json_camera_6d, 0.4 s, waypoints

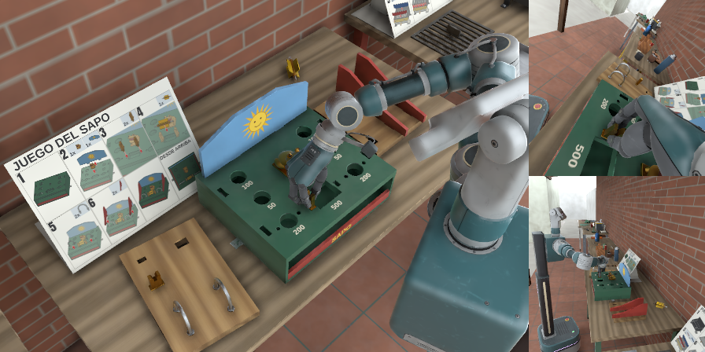R 100 52 1286, 3 69 73, -79 46 -40, 7, tips 15 34 125, 24 55 127, 6 57 125, -10 43 56, -22 42 51. Base. Camera 1152, -1 -64 -77
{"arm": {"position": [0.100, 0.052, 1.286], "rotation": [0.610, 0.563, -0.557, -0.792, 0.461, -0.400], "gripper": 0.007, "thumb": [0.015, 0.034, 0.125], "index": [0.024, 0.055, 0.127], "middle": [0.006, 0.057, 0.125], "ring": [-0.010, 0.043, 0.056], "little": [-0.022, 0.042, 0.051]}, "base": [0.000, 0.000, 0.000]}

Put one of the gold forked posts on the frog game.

{"arm": {"position": [0.100, 0.052, 1.285], "rotation": [0.609, 0.562, -0.559, -0.792, 0.462, -0.399], "gripper": 0.006, "thumb": [0.015, 0.033, 0.125], "index": [0.024, 0.056, 0.126], "middle": [0.006, 0.058, 0.125], "ring": [-0.010, 0.044, 0.055], "little": [-0.021, 0.041, 0.052]}, "base": [0.000, 0.000, 0.000]}
